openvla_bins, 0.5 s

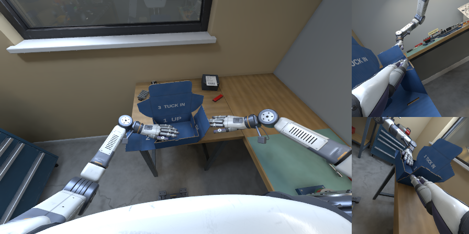R 250 87 673, -19 55 81, -93 -37 3, 31, tips 55 104 75, 26 144 96, 5 155 100, -17 142 102, -40 121 88. L -74 141 696, 47 68 56, -88 35 32, 28, tips 49 -106 73, 27 -144 96, 5 -154 102, -18 -144 98, -40 -123 85. Base. Head -7 52. Camera 1502, 0 -62 -79

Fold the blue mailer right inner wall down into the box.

121 127 125 128 128 128 82 128 128 128 128 128 128 128 127 129 128 128 128 128 128 128 128 128 128 128 128 128 81 127 128 128 128 128 128 128 128 128 128 128 128 128 128 128 128 128 128 128 128
